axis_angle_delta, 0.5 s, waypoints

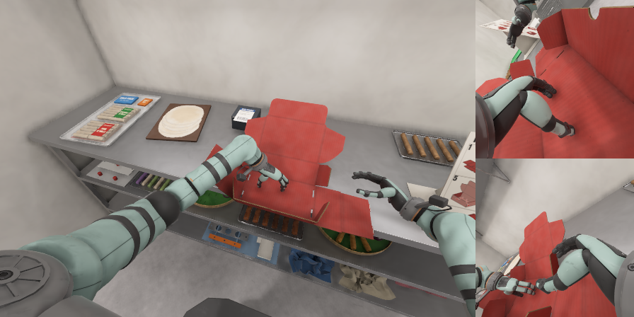R 546 -183 986, 0 99 -10, 99 -1 -14, 59, tips 14 4 104, 17 75 105, 3 75 105. L 540 62 874, 6 0 -100, -17 99 -1, 68, tips 12 2 104, 18 -79 105, 4 -79 105. Base. Head 19 41. Camera 102 26 1441, 67 24 -70, 32 -95 -2

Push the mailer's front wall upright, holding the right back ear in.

right position: 0.2 0.0 -0.1; rotation: -0.34 0.94 0.05 0.1; gripper: 8.1; thumb: -0.4 -2.0 -0.3; index: 0.0 0.6 0.1; middle: 0.0 1.4 0.0
left position: 0.0 0.1 -0.9; rotation: 0.84 0.54 0.04 0.6; gripper: 6.6; thumb: 0.1 -0.3 0.1; index: 0.0 0.2 0.1; middle: 0.0 -0.1 0.0
base: 0.0 0.0 0.0
head: -0.1 0.0
